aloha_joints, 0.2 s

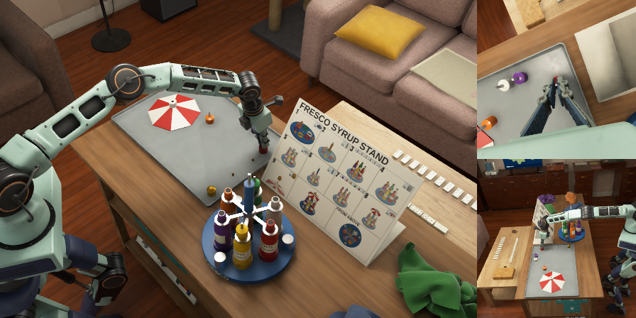R joints -39 80 -47 48 57 54 -21, 717 275 52, 23 9 -97, 36 -93 0, 7. Torso joints 364. Base. Camera 376 -715 1184, 16 63 -76, 97 -26 -1
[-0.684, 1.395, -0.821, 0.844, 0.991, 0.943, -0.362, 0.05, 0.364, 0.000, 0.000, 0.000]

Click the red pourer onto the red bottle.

[-0.687, 1.383, -0.822, 0.855, 0.988, 0.948, -0.365, 0.00, 0.364, 0.000, 0.000, 0.000]
